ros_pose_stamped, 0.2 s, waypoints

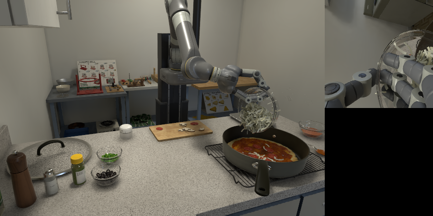R 741 66 1198, 47 84 -27, 3 -31 -95, 0, tips 0 -10 174, 30 15 176, 0 10 179, -30 16 180. Base. Camera 1430 -557 1415, -90 28 -33, 30 95 0
pose: {position: {x: 0.7410, y: 0.0657, z: 1.1976}, orientation: {x: -0.784, y: 0.132, z: -0.205, w: 0.570}}
gripper: {position: 0.0000}
thumb: {thumb_x: 0.0000, thumb_y: -0.0103, thumb_z: 0.1745}
index: {index_x: 0.0303, index_y: 0.0150, index_z: 0.1760}
middle: {middle_x: 0.0000, middle_y: 0.0105, middle_z: 0.1793}
ring: {ring_x: -0.0303, ring_y: 0.0162, ring_z: 0.1797}
base: {forward: 0.0000, left: 0.0000, turn_left: 0.000}

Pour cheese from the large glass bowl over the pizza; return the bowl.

pose: {position: {x: 0.8089, y: 0.0622, z: 1.1987}, orientation: {x: -0.782, y: 0.132, z: -0.203, w: 0.574}}
thumb: {thumb_x: 0.0000, thumb_y: 0.0160, thumb_z: 0.1589}
index: {index_x: 0.0303, index_y: 0.0034, index_z: 0.1716}
middle: {middle_x: 0.0000, middle_y: -0.0091, middle_z: 0.1704}
ring: {ring_x: -0.0303, ring_y: -0.0054, ring_z: 0.1710}
base: {forward: 0.0001, left: 0.0000, turn_left: -0.001}
